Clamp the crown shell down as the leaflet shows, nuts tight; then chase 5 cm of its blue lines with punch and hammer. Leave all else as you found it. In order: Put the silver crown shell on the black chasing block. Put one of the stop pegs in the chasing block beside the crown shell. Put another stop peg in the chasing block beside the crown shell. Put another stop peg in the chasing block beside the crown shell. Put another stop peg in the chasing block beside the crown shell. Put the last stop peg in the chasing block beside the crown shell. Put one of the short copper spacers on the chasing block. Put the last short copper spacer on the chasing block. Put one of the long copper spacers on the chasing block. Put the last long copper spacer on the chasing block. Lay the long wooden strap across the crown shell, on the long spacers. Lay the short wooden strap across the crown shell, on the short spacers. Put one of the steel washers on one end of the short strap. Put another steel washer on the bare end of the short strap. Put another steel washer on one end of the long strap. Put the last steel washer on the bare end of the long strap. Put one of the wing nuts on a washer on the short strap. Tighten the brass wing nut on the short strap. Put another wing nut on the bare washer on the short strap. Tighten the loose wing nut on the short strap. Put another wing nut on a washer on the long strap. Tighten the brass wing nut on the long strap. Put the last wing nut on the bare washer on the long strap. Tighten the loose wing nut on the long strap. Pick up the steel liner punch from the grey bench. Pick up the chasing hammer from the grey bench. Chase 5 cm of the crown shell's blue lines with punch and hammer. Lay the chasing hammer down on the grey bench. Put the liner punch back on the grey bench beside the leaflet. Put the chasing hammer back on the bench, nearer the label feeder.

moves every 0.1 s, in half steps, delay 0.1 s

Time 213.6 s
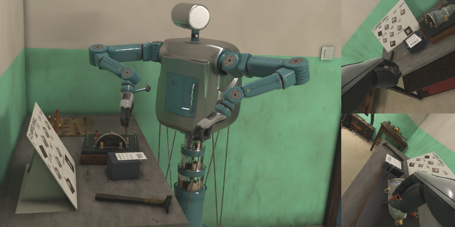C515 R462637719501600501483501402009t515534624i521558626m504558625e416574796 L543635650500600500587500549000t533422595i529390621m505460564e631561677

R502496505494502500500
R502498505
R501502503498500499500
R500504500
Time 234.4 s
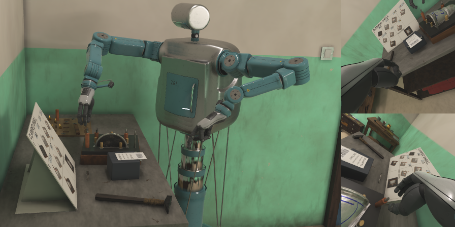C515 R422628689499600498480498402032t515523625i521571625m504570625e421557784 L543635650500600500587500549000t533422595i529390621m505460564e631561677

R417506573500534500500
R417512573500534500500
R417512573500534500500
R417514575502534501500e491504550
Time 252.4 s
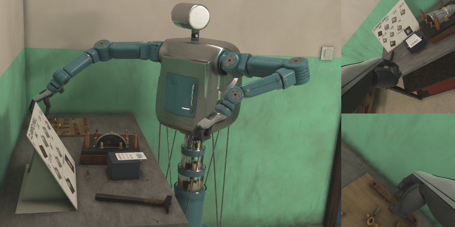C515 R345653785500600501402500478032t515523624i522570625m504570625e418572835 L543635650500600500587500549000t533422595i529390621m505460564e631561677

R478534522
R491524507
hold
hold
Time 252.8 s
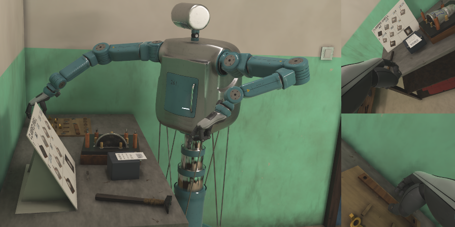C515 R340659790499600501402500478032t515523624i522570625m504570625e417576831 L543635650500600500587500549000t533422595i529390621m505460564e631561677

hold
R500514500498502499500t500505500i500495500m500495500
R500526500
R499528497i500495500m500494500
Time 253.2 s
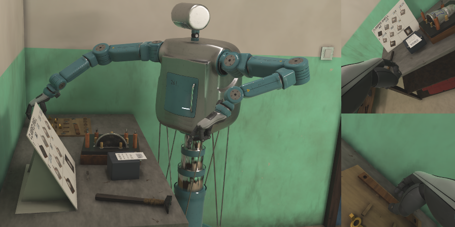C515 R340661790500600500402500479027t515525624i522567625m504568626e417577831 L543635650500600500587500549000t533422595i529390621m505460564e631561677

R499522497t500504500i500495500m500494500
R498514499i500495500m500494500
R500508500498500499500t500503500i500495500m500494500
Rt500499500m500500499
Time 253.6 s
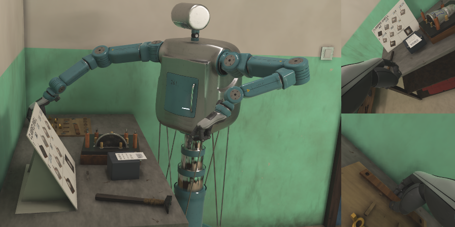C515 R340665790500600500402500479018t515529624i522562626m504561626e417580828 L543635650500600500587500549000t533422595i529390621m505460564e631561677

Rt501506499i499497499m500498499
Rt501514496i499493497m501496498
Rt502519494i499490496m501494498
hold
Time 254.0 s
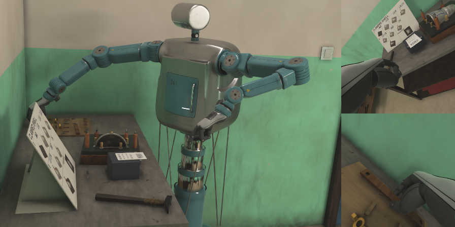C515 R340665790500600499402500479016t515530624i521560625m504560625e417580828 L543635650500600500587500549000t533422595i529390621m505460564e631561677

Rt501518494i500489496m500493497
hold
Ri499489496
hold
Rt502517495i499491497
Rt503517495
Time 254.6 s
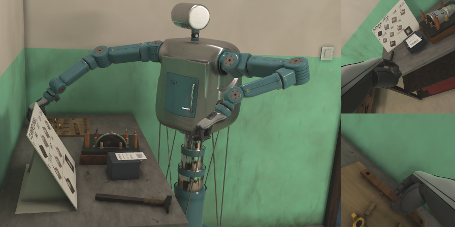C515 R340665790500600499402500479015t515531624i521560625m504560625e417580828 L543635650500600500587500549000t533422595i529390621m505460564e631561677

hold
hold
Rt501517495
hold
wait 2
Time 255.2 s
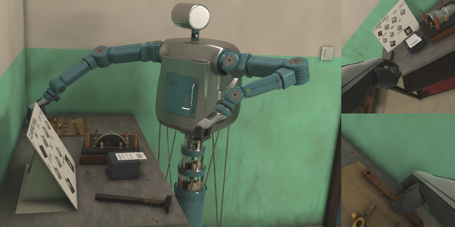C515 R340665790500600499402500479015t516531624i521560625m504560625e417580828 L543635650500600500587500549000t533422595i529390621m505460564e631561677

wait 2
R500480500
R506458496
R522442478500492500500
R544438460500482500500e506460538
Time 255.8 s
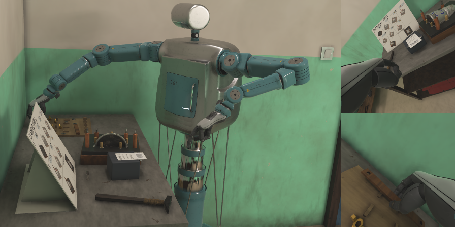C515 R341659789500600499402500478015t516531624i521560625m504560625e417578831 L543635650500600500587500549000t533422595i529390621m505460564e631561677

R562450443500476500500
R574468433501472498500
R579478426501468498500
R579480426501468498500
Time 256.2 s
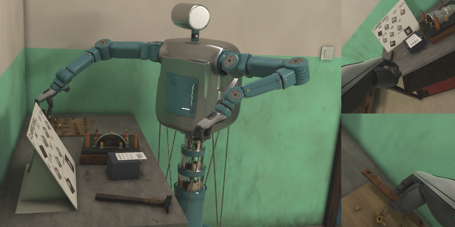C515 R355650776500600499408500461015t516531624i521560625m504560625e419571838 L543635650500600500587500549000t533422595i529390621m505460564e631561677

R579478426500468500500
R581478425500468500500e496488492
R581478425501468498500
R579478426501468498500
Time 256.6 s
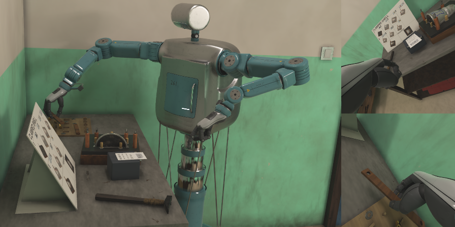C515 R370646763499600500418499443015t516531624i521560625m504560625e419570838 L543635650500600500587500549000t533422595i529390621m505460564e631562677

R579478426499468497500
R581480427498468499500
R579480426500470500500
R579480426501470498500e489486454
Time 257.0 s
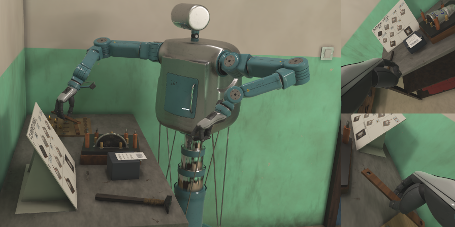C515 R387641747500600500434500425015t516531624i521560625m504560625e417569833 L543635650500600500587500549000t533422595i529390621m505460564e631562677

R579478426501468498500
R579478426500468500500
R579478426498468499500
R581478427498468499500e495486441
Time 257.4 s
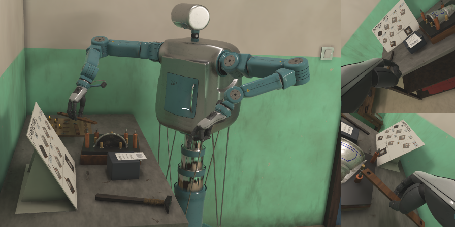C515 R404637731500600500452500412015t516531624i521560625m504560625e415566822 L543635650500600500587500549000t533422595i529390621m505460564e631562677

R581478427500470500500
R579478426500470500500
R577478425500468500500
R578478428501468498500e509486425
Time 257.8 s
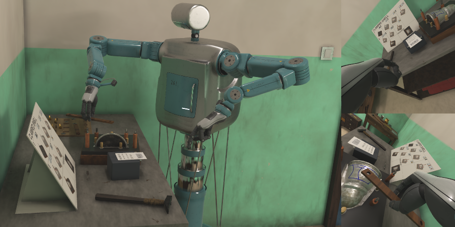C515 R423631714500600500477500403015t516531624i521560625m504560625e414564808 L543635650500600500587500549000t533422595i529390621m505460564e631562677

R578476428498470499500e514484422
R578480428498470499500e519488422
R576486429500470500500
R569494435500472500500
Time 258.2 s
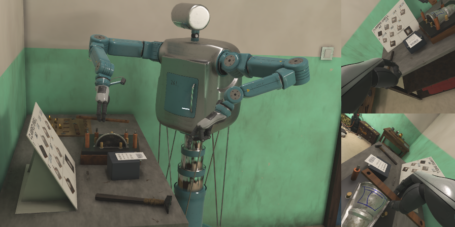C515 R440627698500600500499500400015t516531624i521560625m504560625e417561792 L543635650500600500587500549000t533422595i529390621m505460564e631561677

R547514457498482499500
R524530481498492499500
R506524494
R501508498500498500500
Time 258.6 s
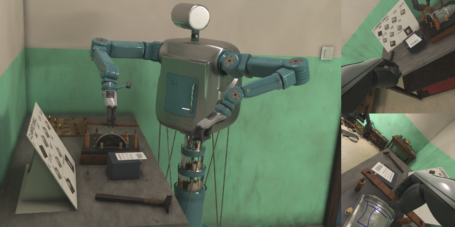C515 R448630690500600500511500401015t516531624i521561625m504560625e421564781 L543635650500600500587500549000t533422595i529390621m505460564e631562677

hold
hold
hold
R499504502499498497500
R500508500499494497500
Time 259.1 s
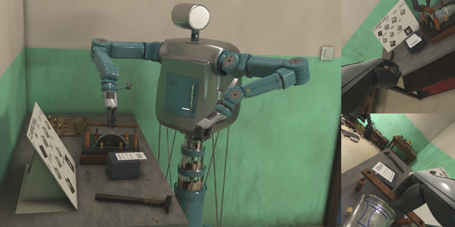C515 R448631690500600500512500401015t516531624i521561625m504560625e422564780 L543635650500600500587500549000t533422595i529390621m505460564e631561677

R501510498499492497500
R501508498499494497500
R500506500
R499504502
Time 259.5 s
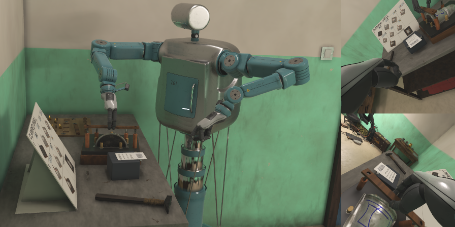C515 R449632690502600499516499401015t516531624i521561625m504560625e421566781 L543635650500600500587500549000t533422595i529390621m505460564e631561677

R500504500
R500504500
R500504500
R500506500
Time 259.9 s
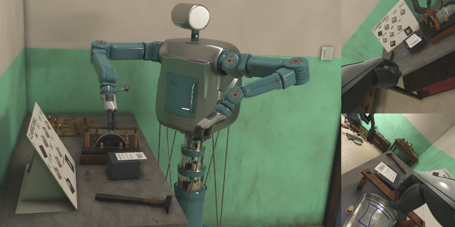C515 R449633690503600499516499401015t516531624i521561625m504560625e421567781 L543635650500600500587500549000t533422595i529390621m505460564e631561677

R500508500
R500510500
R500510500
R500510500
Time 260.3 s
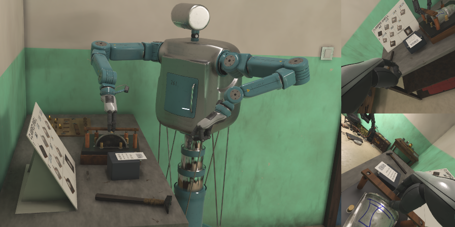C515 R449635690502600499516499401015t516531624i521561625m504560625e421568781 L543635650500600500587500549000t533422595i529390621m505460564e631561677

R502510501e501498496
R502510501
R500508500
R500510500
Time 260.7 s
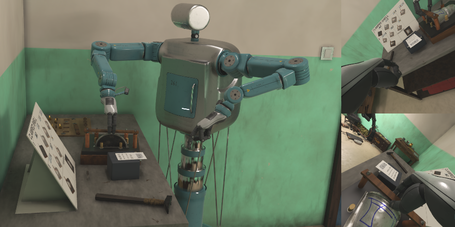C515 R449637690502600499516499401015t516531624i521561625m504560625e422568780 L543635650500600500587500549000t533422595i529390621m505460564e631562677

R500510500
R500500500
hold
hold
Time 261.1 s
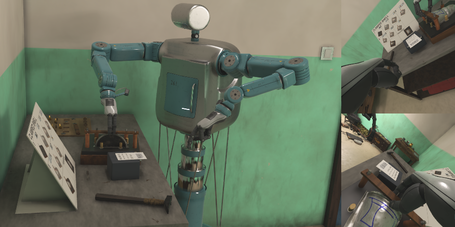C515 R449638690503600499516499401015t516531624i521561625m504560625e422569780 L543635650500600500587500549000t533422595i529390621m505460564e631562677

hold
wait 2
Rt502514496i500492498m500494498
Rt501506499i500497499m500498499
Rt500499500i499500500m500501500
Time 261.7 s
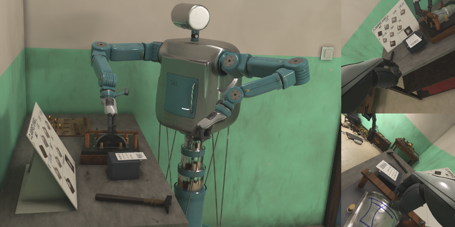C515 R449638690502600499516499401015t516531624i521561625m504560625e422569780 L543635650500600500587500549000t533422595i529390621m505460564e631562677

Rt500499500i500501500
Rt500499500i500502500m500502500
Rt500498500i500502500m500502500
Rt500496500i500504500m500504500
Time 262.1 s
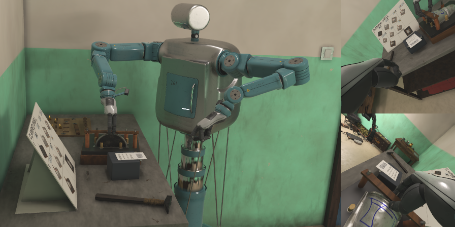C515 R449638690502600499516499401019t516528624i521562626m504562625e422569780 L543635650500600500587500549000t533422595i529390621m505460564e631562677

Rm500504500
Rt500499500i500503500m500504500
Rt499501500i500502500
hold
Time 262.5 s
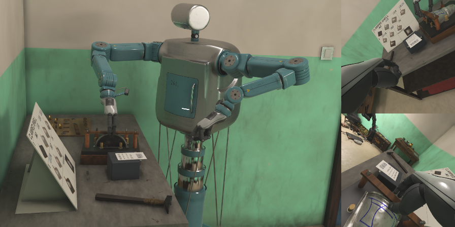C515 R449638690502600499516499401026t516525624i521566626m504566625e422569780 L543635650500600500587500549000t533422595i529390621m505460564e631562677

hold
Rt500499500i500501500
Rt500493501i499509501m500493495
Rt500480502i498522502m501482481
Rt500470500i496531499m502479465
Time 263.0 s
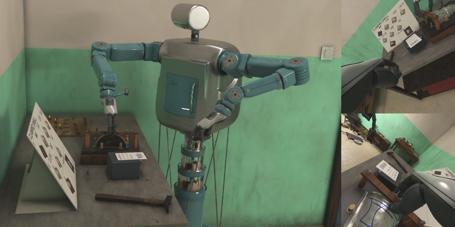C515 R449638690502600499516499401031t515522625i521574627m504563622e422569780 L543635650500600500587500549000t533422595i529390621m505460564e631562677

Rt500470497i495527496m502486463
R499500502m501494471
Rm500498487
Rm500499494
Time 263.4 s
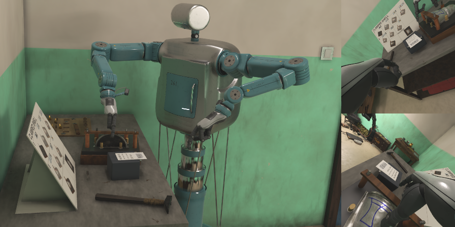C515 R449638690502600499516499401068t515491624i516604624m506544581e422569780 L543635650500600500587500549000t533422595i529390621m505460564e631562677

Ri500501500m500500497
hold
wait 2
R500480500t500504501i500495501
R499460502t500512502i500487502
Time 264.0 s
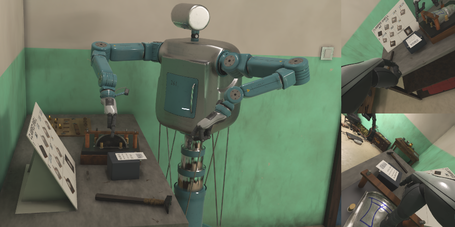C515 R449638690502600499516499401072t515488623i515606624m506544575e422569780 L543635650500600500587500549000t533422595i529390621m505460564e631562677

R490446518500508500500t500515501i500484498
R477448536502516501500t500513496i500486493
R463476557502526501500t500510491i500488486
R456512571500534500500t501511484i501489486
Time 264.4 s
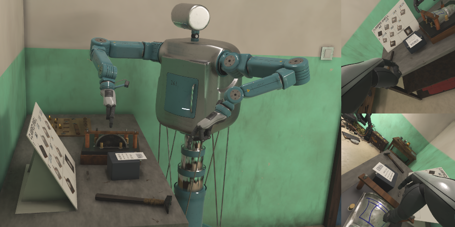C515 R447629693502600499512499401050t515501625i515589624m506544575e419563785 L543635650500600500587500549000t533422595i529390621m505460564e631562677

R451532578500536500500t501510486i501490490e480508576
R451534580502536501500t501512491i501491496e485512573
R451532578502538501500t499503498i500500499e489518574
R453532579500538500500t500505498i501496499m500500498e493524576
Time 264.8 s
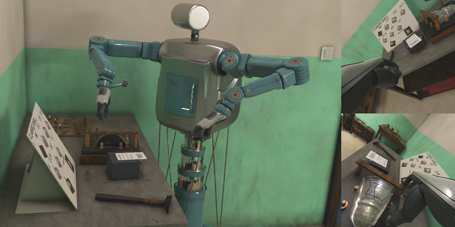C515 R436632710502600499485499401026t516517608i516573608m506544575e415564801 L543635650500600500587500549000t533422595i529390621m505460564e631561677

R451534578502536501500t500503499i500498500m500500499e496520573
R451534580502536501500t501504499e501518570
R451532580502536501500t500500499i500499500e505518570
R451532578502538501500t500504499i501494498m500500498e508518568
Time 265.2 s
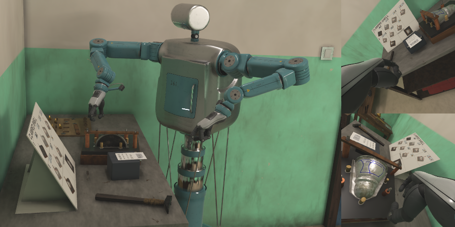C515 R426639727501600499459499409020t516522606i517571607m506544573e414569817 L543635650500600500587500549000t533422595i529390621m505460564e631562677

R451534578502538501500t500499500i500499500m500500501e511514561
R451534578502536501500t500503500i500497500m500500499
R451532578502536501500t500499501i499503501m500500502
R451532578500536500500
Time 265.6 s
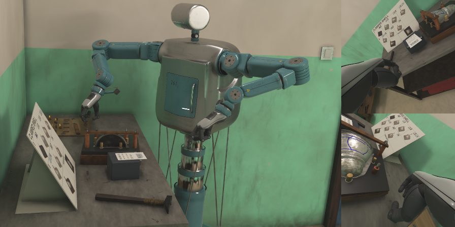C515 R415646744501600499435500424017t516524606i517568607m506544573e416572830 L543635650500600500587500549000t533422595i529390621m505460564e631561677

R451532578500536500500
R451532580502538501500i500501500
R451532580502538501500
R451532578502536501500
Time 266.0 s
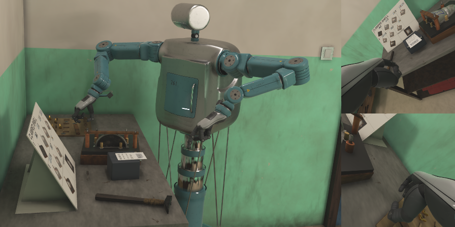C515 R405653760501600499417500444019t516523606i517570607m506544574e420574842 L543635650500600500587500549000t533422595i529390621m505460564e631561677

R455536575502534501500
R457538568502532501500
R472540545500522500500
R486536521500510500500e495504490
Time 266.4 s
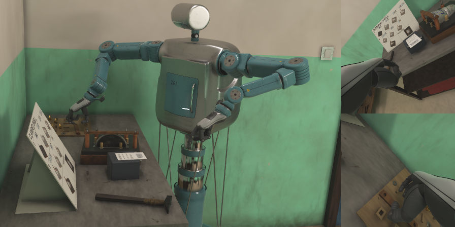C515 R395660776501600500406501467019t516523606i517570607m506544575e423575848 L543635650500600500587500549000t533422595i529390621m505460564e631561677

R498524506
hold
hold
R500500500
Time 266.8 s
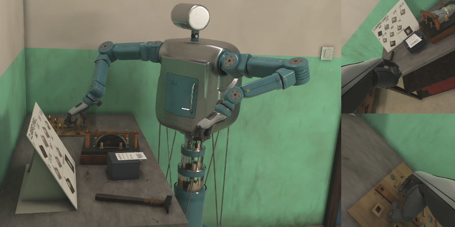C515 R393666779501600500404500471019t516523606i517570607m506544575e423576847 L543635650500600500587500549000t533422595i529390621m505460564e631562677

hold
R500502500
R503506499
R503510499
R502512501
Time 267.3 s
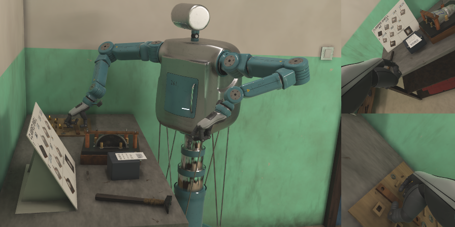C515 R393666779501600500404501471019t516523606i517570607m506544575e423576846 L543635650500600500587500549000t533422595i529390621m505460564e631562677

R502512501
R502512501499502502500
R502512501
R500510500
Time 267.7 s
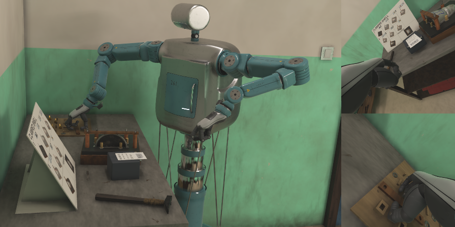C515 R394669779500600500404500472019t516523606i517570607m506544575e422577845 L543635650500600500587500549000t533422595i529390621m505460564e631562677

R500508500
R500506500
R500506500
R500506500
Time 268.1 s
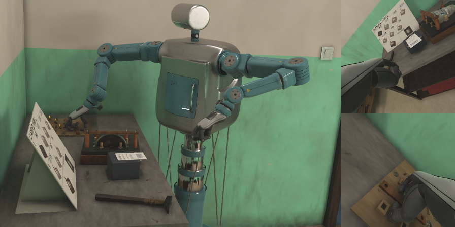C515 R394670779500600500404500472019t516523606i517570607m506544575e422578844 L543635650500600500587500549000t533422595i529390621m505460564e631562677

R500500500t501500500
hold
Ri500500501
hold
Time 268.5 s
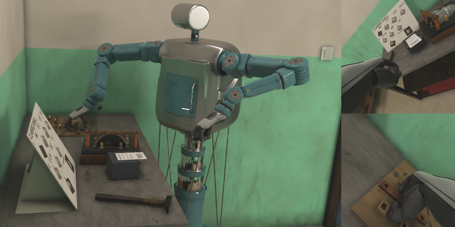C515 R394670779500600500404500472019t517523606i517570607m506544575e422578844 L543635650500600500587500549000t533422595i529390621m505460564e631562677

hold
Ri500501501
Rt500503500i500497500
Rt500505500i500495500
hold
Rt500503500i500495500
Rt500502500i500495500
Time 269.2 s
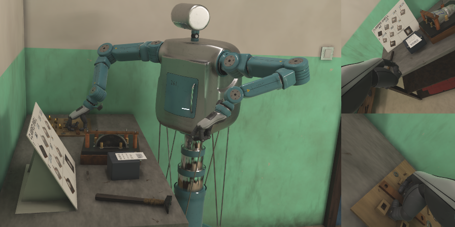C515 R394670779500600500404500472013t517527606i517566608m506544574e422578844 L543635650500600500587500549000t533422595i529390621m505460564e631562677

Rt500502500i500495500
Rt500503500i500495500
Rt500501500i500499500
Rt500500499i500499499m500500499
Rt501503498i501497498m500500497
R500502500t501505498i501495498
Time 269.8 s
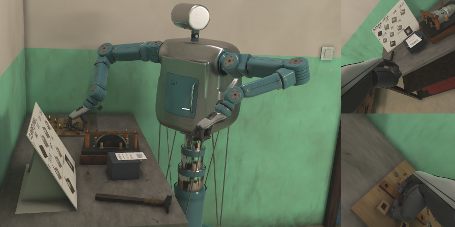C515 R394670779500600500404500472009t517529607i518562608m506544574e422578844 L543635650500600500587500549000t533422595i529390621m505460564e631562677

Rm500500497
R500502500t500505498i501494498m500500497
Rm500500497
Rm500500497
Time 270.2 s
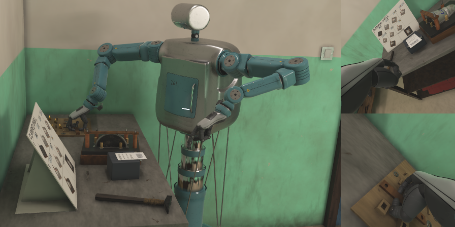C515 R394670779500600500404500472007t518531606i518562607m506544570e422578844 L543635650500600500587500549000t533422595i529390621m505460564e631562677

Rm500500497
hold
Rm500500497
hold
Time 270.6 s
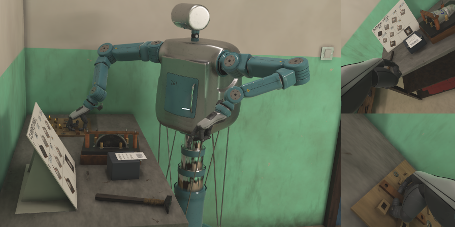C515 R394670779500600500404499472007t518531606i518562608m506544567e422578844 L543635650500600500587500549000t533422595i529390621m505460564e631562677

hold
R500498500t500505497i501492497m500501498
R500496500t501508496i502490495
R500492500i502489495
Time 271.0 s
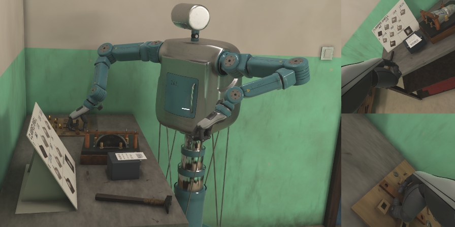C515 R394670779500600500404500472007t518531606i518562608m506544564e422578845 L543635650500600500587500549000t533422595i529390621m505460564e631562677

R500488500t501509496i502488495
hold
hold
hold
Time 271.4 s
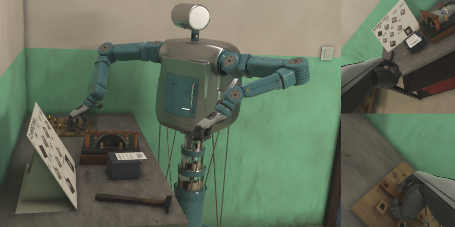C515 R394669779500600500404500472007t518531607i519561609m506545563e422577845 L543635650500600500587500549000t533422595i529390621m505460564e631562677

Rt500510495i501489494m499497500
hold
hold
Rm500498501
hold
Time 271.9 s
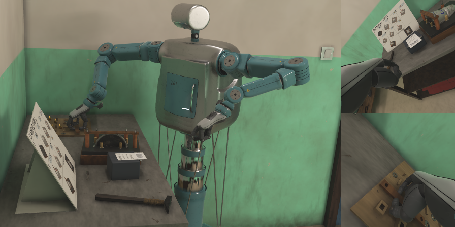C515 R394669779500600500404500472005t518531607i518561609m505541564e422577845 L543635650500600500587500549000t533422595i529390621m505460564e631562677

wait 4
R501478496502498501500
R507458492502494501500
R521448476500484500500
R537454460500474500500
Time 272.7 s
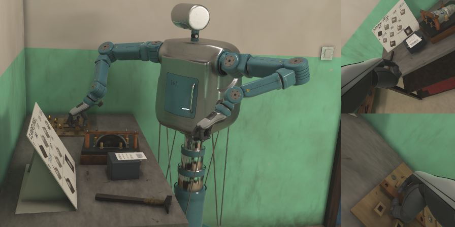C515 R394664778499600500405500470005t518531607i518561609m505540564e423576847 L543635650500600500587500549000t533422595i529390621m505460564e631562677

R548464449500466500500
R551474444500462500500
R552478442501460498500
R552478442501460498500
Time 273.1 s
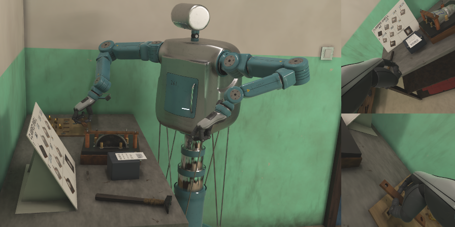C515 R402657770499600500412499452005t518531607i518561609m505540564e423575847 L543635650500600500587500549000t533422595i529390621m505460564e631562677

R552478442500462500500e486494474
R551478444500462500500e485492469
R551478444498462499500e487494466
R551480444499462497500e486494461
